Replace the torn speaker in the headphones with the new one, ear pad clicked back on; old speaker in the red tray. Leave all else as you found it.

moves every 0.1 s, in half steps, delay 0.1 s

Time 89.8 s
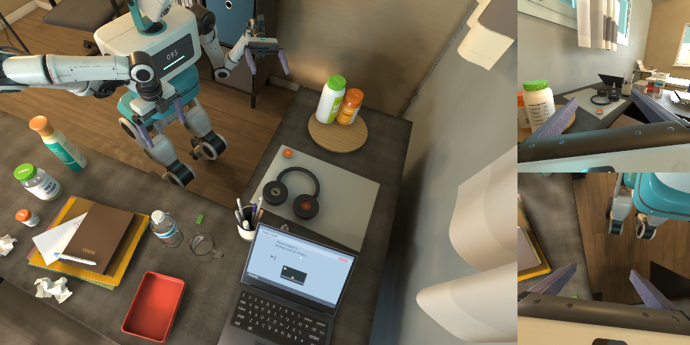C558 R429692408500600500565500576128e357613389 L522683477522507403404482477128e466740554

hold
R500496500 L500496500
R500484500e500484500 L500484500e500484500
R500468500e500466500 L500468500e499466499
R500454500e500458500 L500454500e503456500
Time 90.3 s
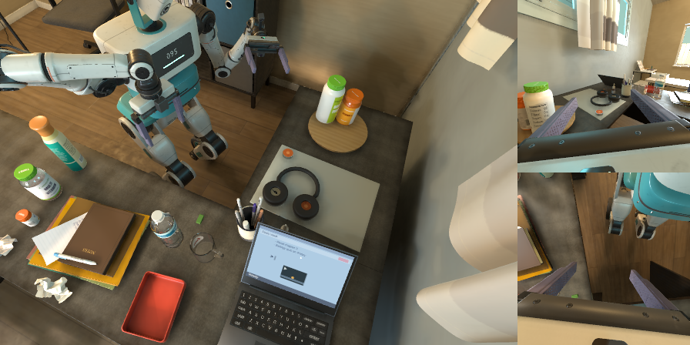C558 R429688408500600500565500576128e357610389 L522679477522507403404482477128e466737554

R500448500e499456501 L500448500e513454504
R500452500e499458501 L500452500e509458502
R500458500e500460500 L500458500e501460499
R500464500e500460500 L500462500e496462499
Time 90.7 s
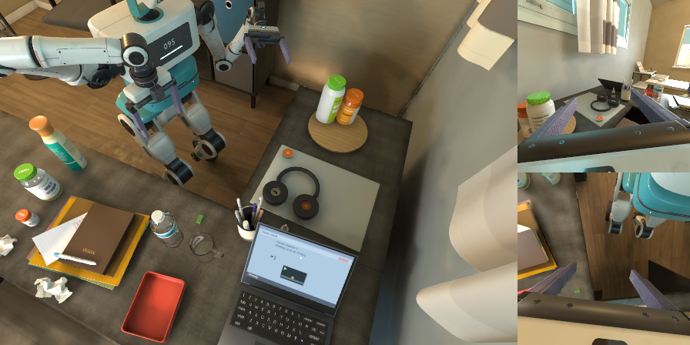C558 R429678408500600500565500576128e357603389 L522670477522507403404482477128e468729555

R500462500e500460500 L500462500e497460500
R500462500e500460500 L500462500e497460500
R500464500e501460499 L500464500e496462499
R500474500e503462497 L500474500e484464496
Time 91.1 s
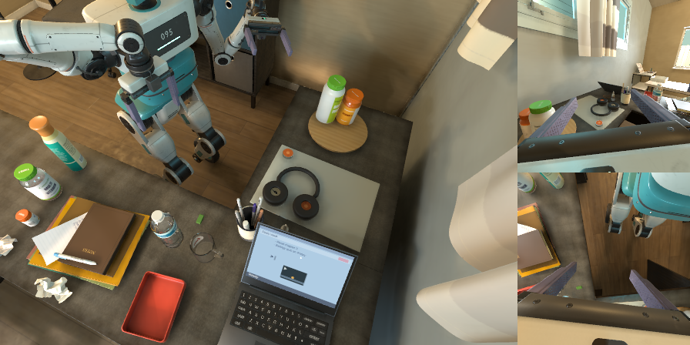C558 R429669408500600500565500576128e357594389 L522661477522507403404482477128e468720555

R500488500e503478497 L500488500e486480498
hold
hold
hold
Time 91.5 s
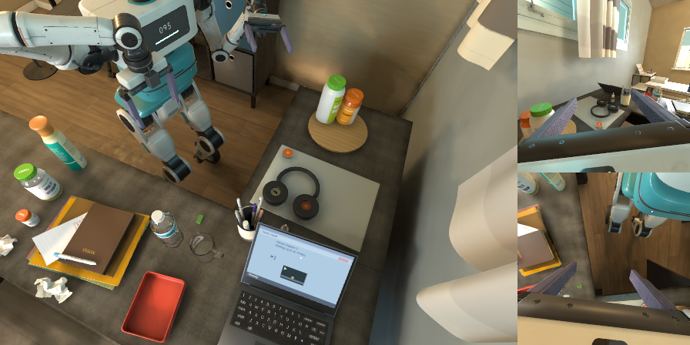C558 R429667408500600500565500576128e357589389 L522659477522507403404481477128e465715554

hold
R504474487498486482460 L500504494503500500482
R509444476496470463460 L500508489506502500500
R508418464489458447460 L496510483508502500500
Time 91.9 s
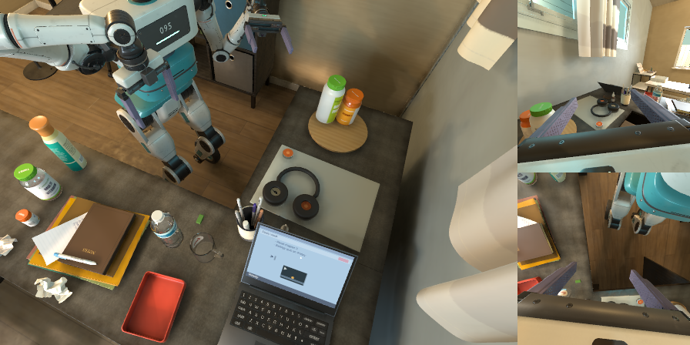C558 R430663406510600499558495581128e353591388 L522659476522508403404482477128e466715555

R511398456480450433500 L498516482508502500500
R508386456474450425460 L498520476511502500500
R505382456474456419460 L496522472514502499500
R512384451484466417460 L496526469517502499500
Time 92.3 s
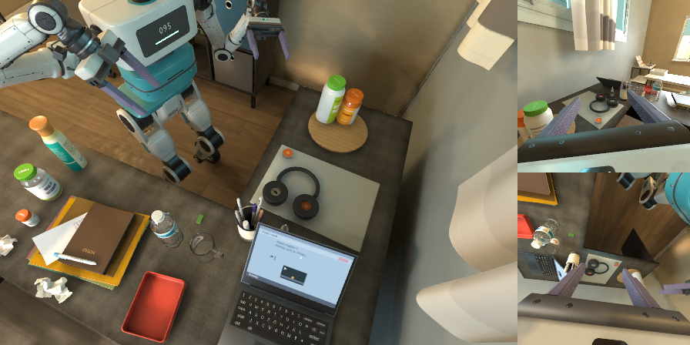C558 R432640397560580498519488597088e330618384 L521663472520516403404484478110e469715555

R522392450501476419460 L497530468517504499500
R542416452527488435460 L499530466518504501500
R558446458548494454460 L499530466518504501500
R554474471546496477460 L499524472514502499500
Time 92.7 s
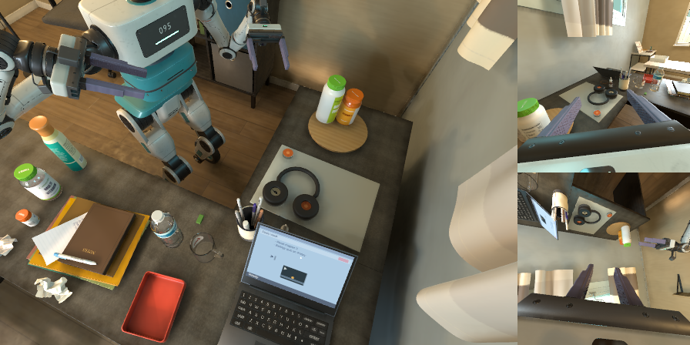C558 R439619387592536514495475597039e326649382 L520669464517529406403487479110e476712556

R542494484534498493469 L498518479511502500500
R537500496528498499500e507476493 L498514485508502500500
R535502497527498500500e512476490 L498514485508502500500
R528502496520498502500e509476490 L498512485508502500500
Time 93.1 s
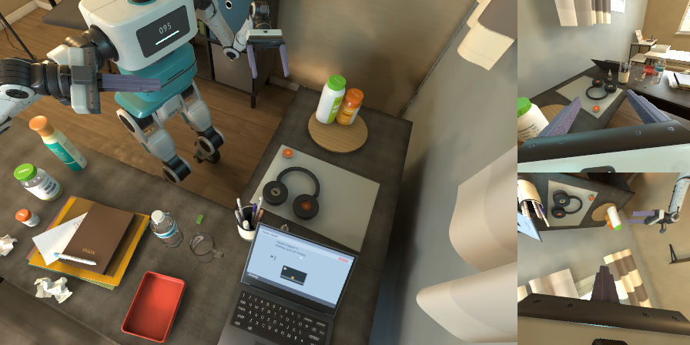C558 R448617383594525525491450586000e327646382 L520674459516536408403489479110e482710555

R520504496514500502500e507484493 L498510487506502500500
R513504495513500504500e526524483 L498510490506500500500e511498491
R514506497513498504500e558564466 L498510490506500500500
R521504501513498504500e562558468 L500508489506502500500
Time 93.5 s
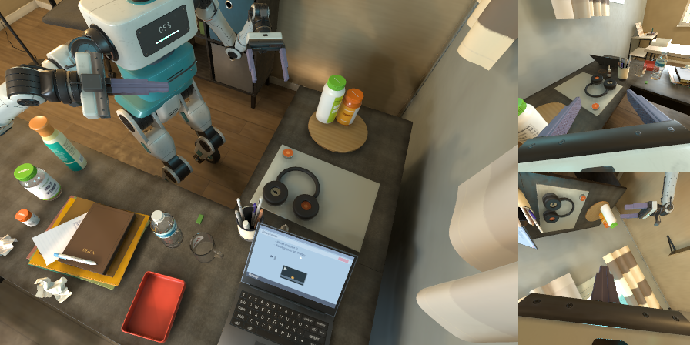C558 R452618382593524528491441580000e329645380 L519676457515541410403490479110e484709553

R523504502513500504500 L500508489506502500500
R533508503520500508500 L496514483508502500500
R555518502535498516500 L497524473514502499500
R582534508548498525500 L499530466518504501500
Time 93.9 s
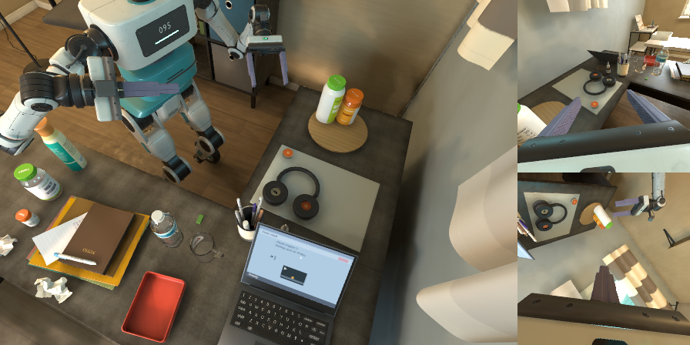C558 R459619383591524533494429570000e341653374 L519679453514547413402492480110e488708552

R598548517557500536500 L497530465518504501500
R602558526560504544500 L496528466518504501500
R599568529556506549500 L496528466518504501500
R592578530552512553500 L499530466517504499500
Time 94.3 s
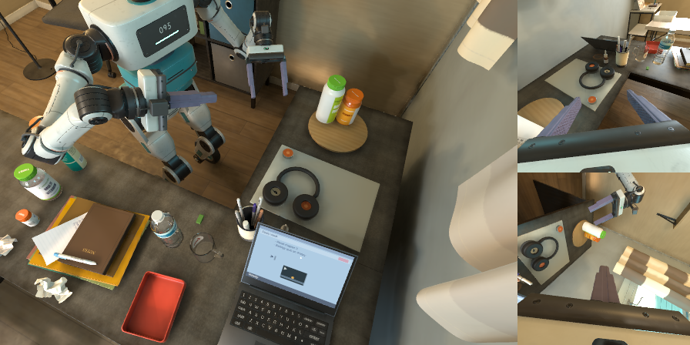C558 R480631387583534545519408534000e364655368 L519685445511559420402494482110e495705545

R586586530546516556500 L497530468517504499500
R579592529543520559500 L496528466517504499500
R570602527539526563500 L496528466518504501500
R560610520532532565500 L497528468518504501500
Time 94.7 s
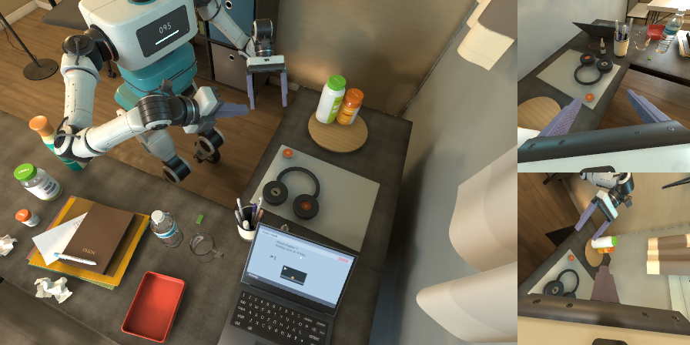C558 R499650394570551550560420498000e385654368 L518692437509569429401497484110e501701537

R552614515528538567500 L496526469517504499500
R540620504521546568500 L497522473514504499500
R528626490514556570500 L498518476511504500500
R514622473507564566500 L498516482510502498500e515484481
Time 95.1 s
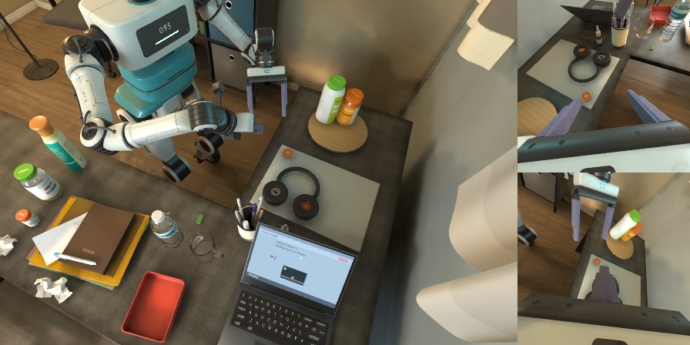C558 R510677397551574543585464462000e402651372 L517698431507578438401499487110e504698527

R502612456498568561500 L498512485508500500500e518482489
R495588452495560550500 L500510489506500500500e512486492
R494558462496544534500 L500508492504502501500
R495534479497524519500 L500504494503502500500
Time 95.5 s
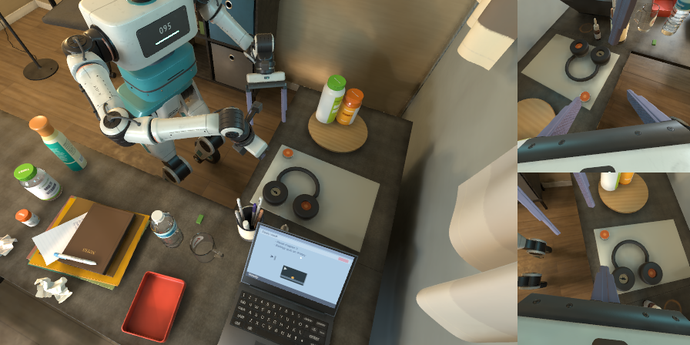C558 R510699388531592524567498426000e414649378 L517701428507581442401500488110e507694524

R497512492497510506500
hold
hold
hold
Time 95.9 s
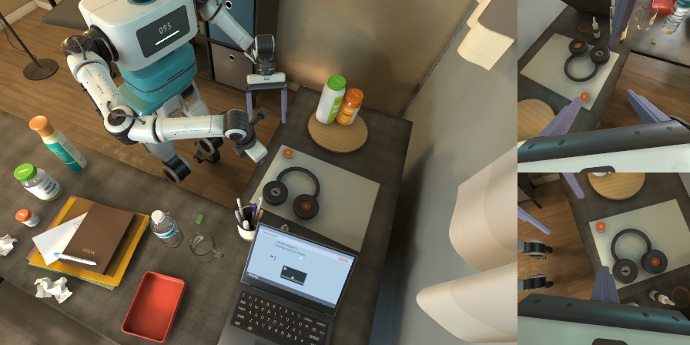C558 R509702386527594521561500421000e417648379 L517701427507582443401500489110e508694523

B505500500
B516500500
B531500500
B544500500
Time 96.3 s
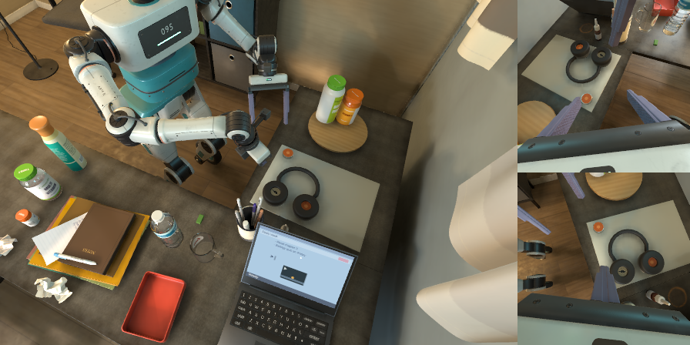C558 R513701383528594520561499421000e419648377 L520700424507582443401501489110e510694521

B553500500
B556500500
B554500500
B547500500
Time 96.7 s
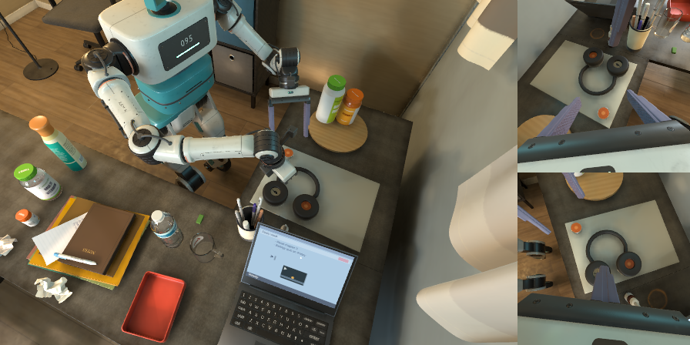C558 R531702368528594521561500421000e436648363 L538701409507582443401500489110e527694507

B536500500
B521500500
L497498503 B507500500
hold
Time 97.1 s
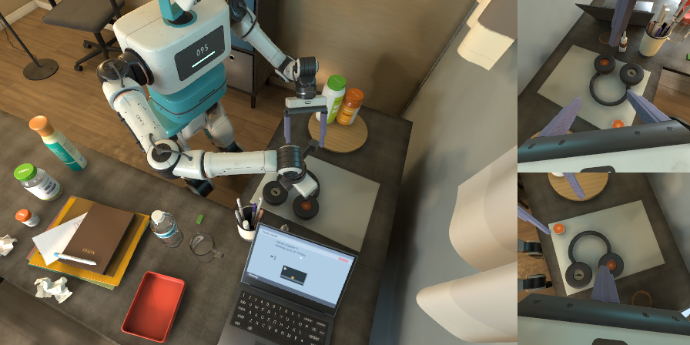C558 R542702359527594521561500421000e448648352 L549701400507582443401500489110e539694496

hold
hold
hold
hold
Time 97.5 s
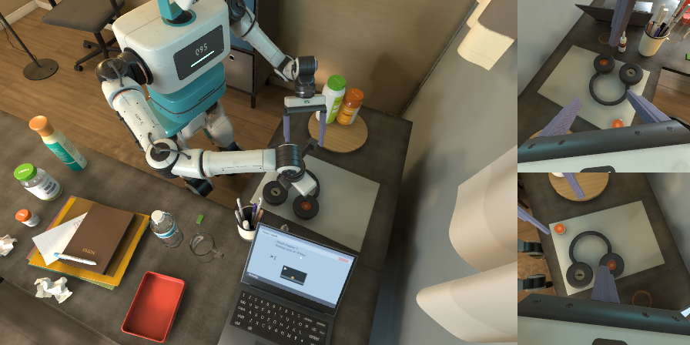C558 R541702359528594521561500421000e448648353 L548701400507582443401500489110e539694496

R501508501 L485504481
R506518503 L469510460
R507528504500502500500 L455516442500502500500
R509534505 L446524431
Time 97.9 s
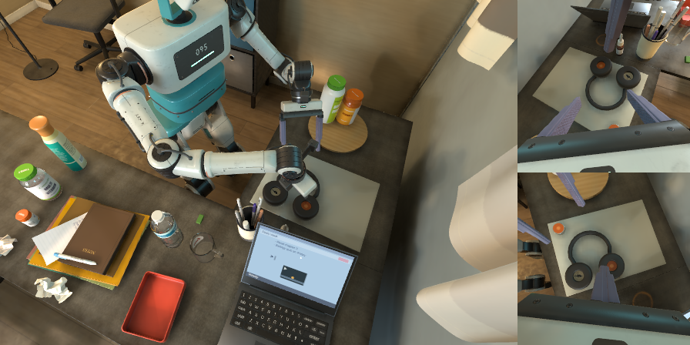C558 R542704360528594521561500421000e449649353 L544702394507582443401500489110e538694493

R510540507500502500500 L442530427500502500500e468508443
R512542505500502500500 L443532429500502500500e465508446
R510536504500502500500 L446536431e467506453
R507530504500502500500 L449536437500502500500e467506459
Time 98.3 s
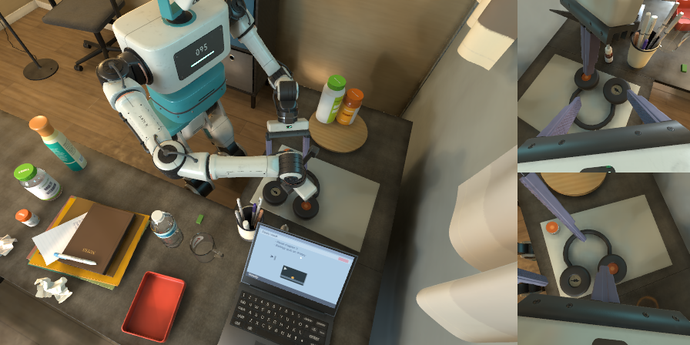C558 R544713361528594520560500420000e450653355 L531709378506582443400500490110e532695481

R506522503500502500500 L460530452
R504516501 L473522467497502500500
L488512484
hold
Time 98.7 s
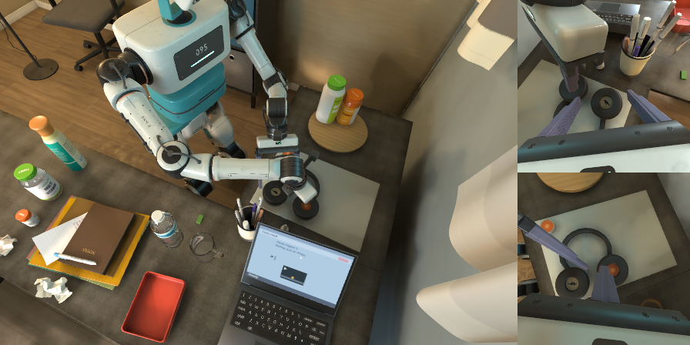C558 R545717361528594520559500419000e452655356 L524715369505582443400500492110e526696473

L500500500500500500500
hold
R500502500 L500502500
R500516500 L500518500e507500510
R499532501 L500538500e513500518
R499532501 L501548501e506506520
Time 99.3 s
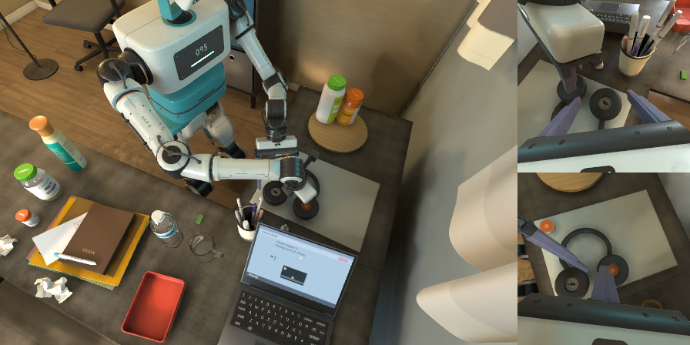C558 R545719361528594520559500419000e452656356 L523717369505582443400500492110e526696474

R500526500 L500548503
R499522499 L499540501
R497522497 L500530500
R496522496 L500516500
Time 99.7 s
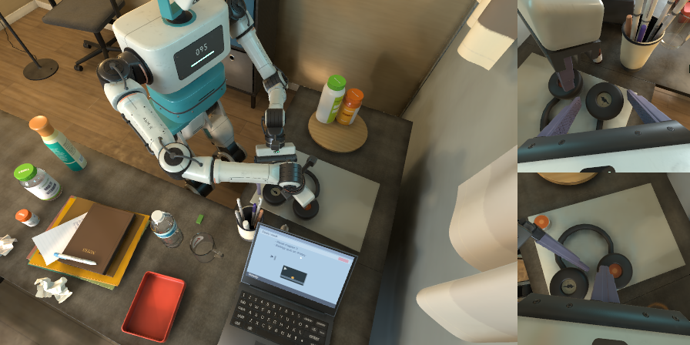C558 R545725361528594520559500419000e452659357 L523727369505582443400500492110e527698478

R496530496
R494538495
R493546493
R493548493
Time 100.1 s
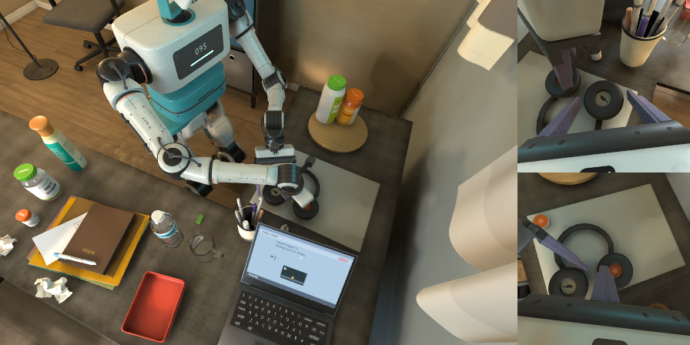C558 R545725361529593520559499419000e451659357 L523729369505582443400500492110e526698478

hold
hold
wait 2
L505506494
hold
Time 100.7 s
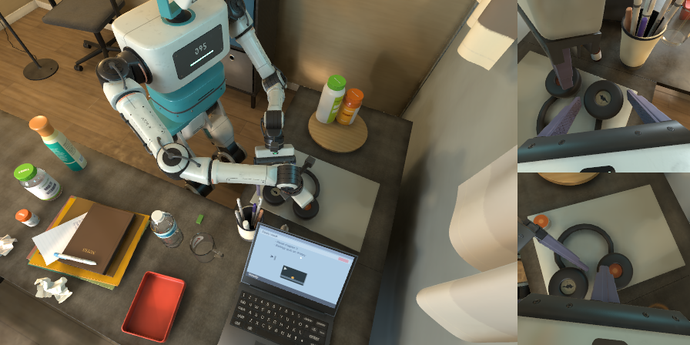C558 R545725361530593521559499419000e451660357 L523729369505582443400501492110e526699478

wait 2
L503504497501500501460
L503504497501500501460
L506504497500500500460
L504504496500500500460
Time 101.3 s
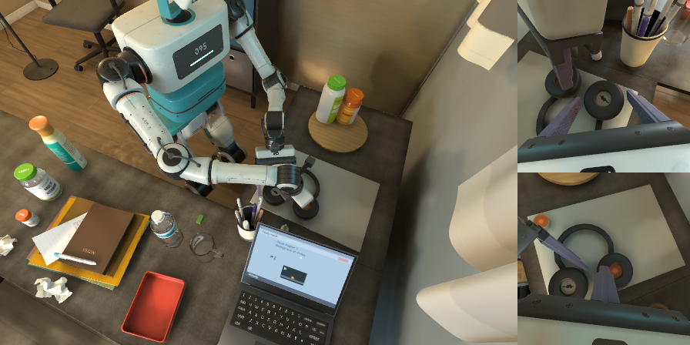C558 R545725361530593521559499419000e451660357 L523729369505582443400500492097e526698478

L504504498501500501490
L504504498500500500490
L503502497500500500490
L504496496
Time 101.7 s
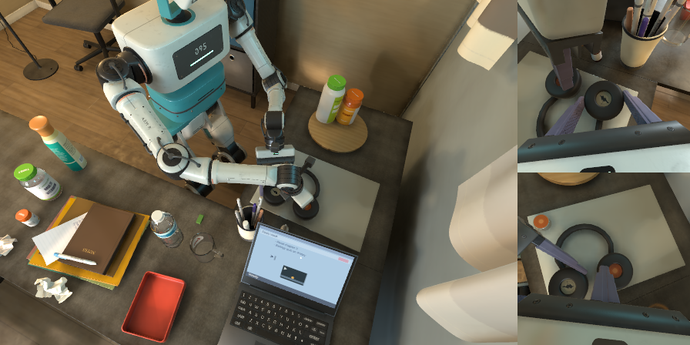C558 R545725361530593521559499419000e451660357 L523729369505582443400500492091e526699478

L504486493
L504476490
L504464490
L501476496
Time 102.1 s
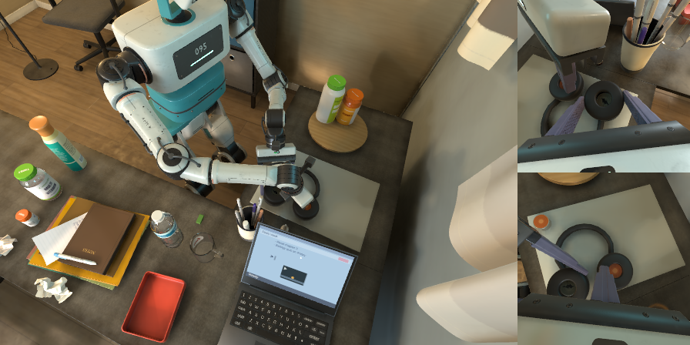C558 R545725361530593521559499419000e451660357 L524725368505581442400501492091e527697477

L501482496
L503486497
L503492497
L503498497
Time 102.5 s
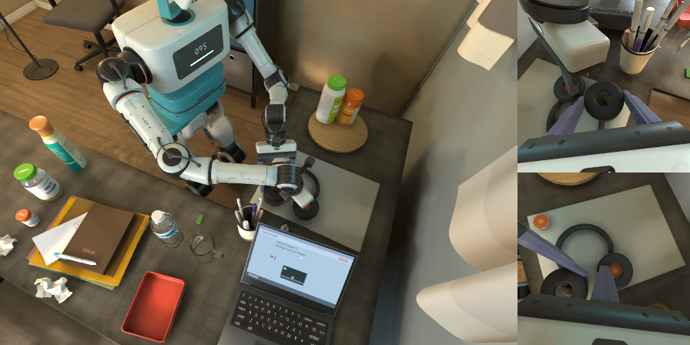C558 R545725361530593521559499419000e451660357 L524720368505582442400501492091e528695475

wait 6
L503506497
hold
hold
R496514496499502504540 L516494518
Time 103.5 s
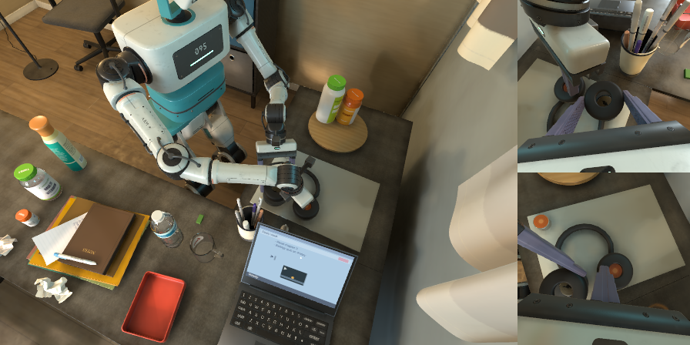C558 R545725361530593521559499419000e451660357 L523720368505582443400500492091e528695475

R500484500499504504540 L533482541
R503460500499514501540 L551466560
R503442500499526499540 L564454572e536490552
R499436499499546499540 L579450570e537484551
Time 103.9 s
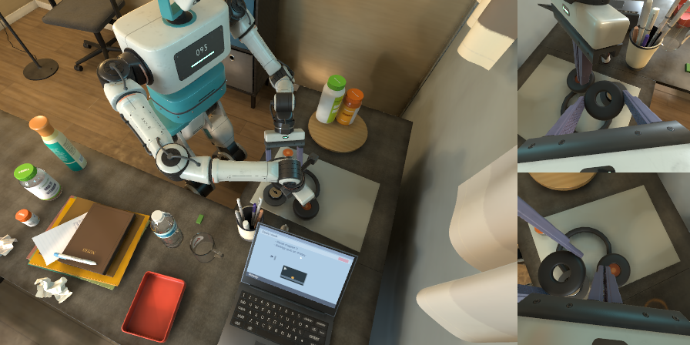C558 R545719361530594518552500415014e451657356 L532714378505582442400500492091e533695481

R494430500500562497539 L589452560
R478430507500570494500 L597450548
R461442516500572494500 L602450537
R449472523501572496500 L606452524
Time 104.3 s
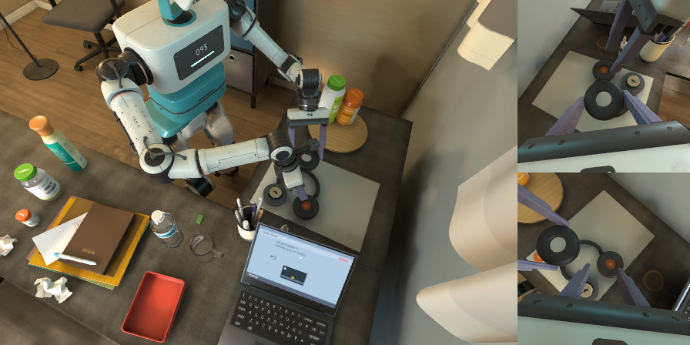C558 R542704362538593501508498400064e444650350 L552703390505582443400500492091e542689491

R442502528501572499500 L608452510
R446528523501572499500 L605454496e525450476
R457548517501572496500 L599460487e518450465
R465564511501572496500 L576472483
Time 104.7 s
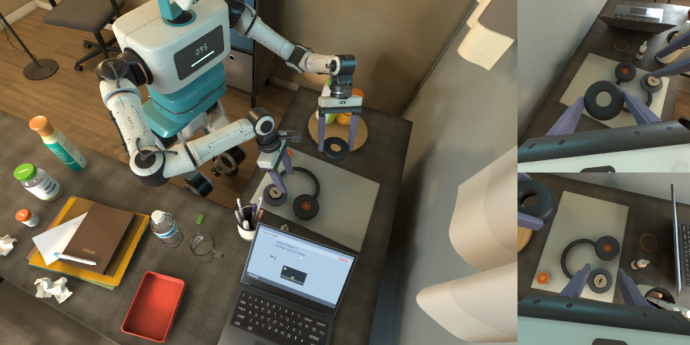C558 R529708367534591478448499414064e439651348 L578691391504582443400499493091e550675488

R473568508500566497500 L550482484
R480556506500552497500 L525492490
R486540503501534499500
R493520502500518500500
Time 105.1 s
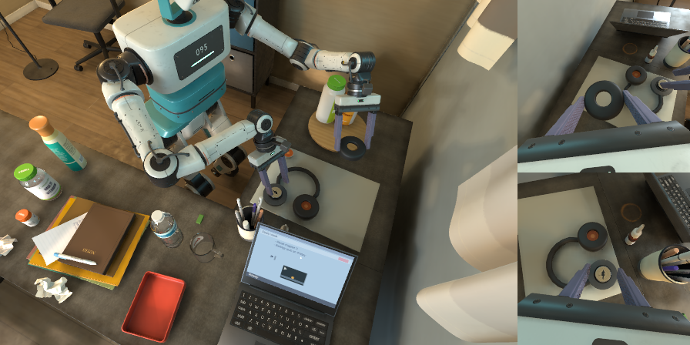C558 R524720369525591466419500441064e444658351 L585689389505582443400500492091e551671485

hold
hold
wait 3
L499500501
L497498503
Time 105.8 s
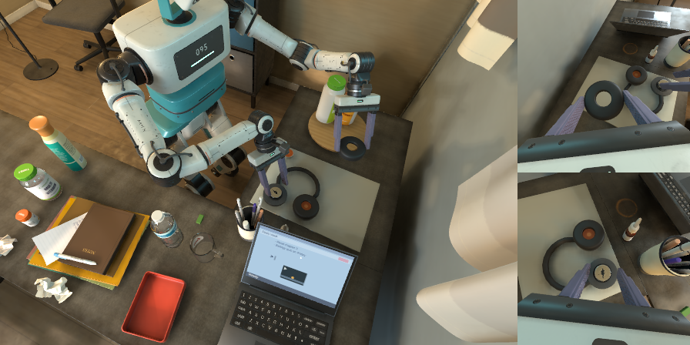C558 R524720369524591465418500443064e445659352 L585689389505582443400500492091e551671485

hold
L500498500
hold
hold
R501522501
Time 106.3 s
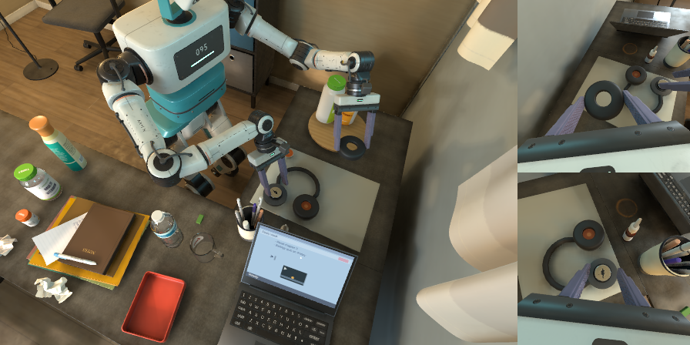C558 R524720369524591465418500443064e445659352 L585688390505582443400500492091e551671486

R503542500
R503542500
R501532501
R500518500
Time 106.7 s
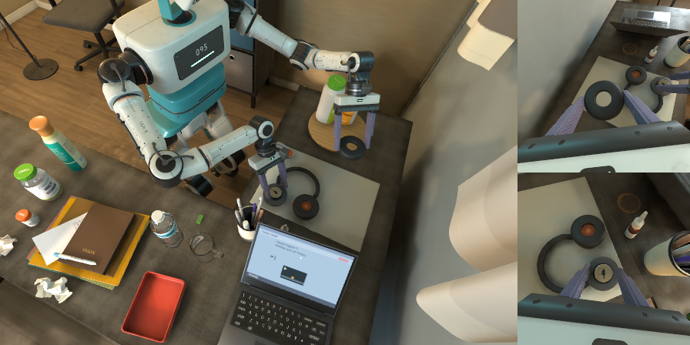C558 R525727369524591465418500443064e445662353 L585688390505582443400500492091e551671486

hold
hold
hold
R500500500500500500476
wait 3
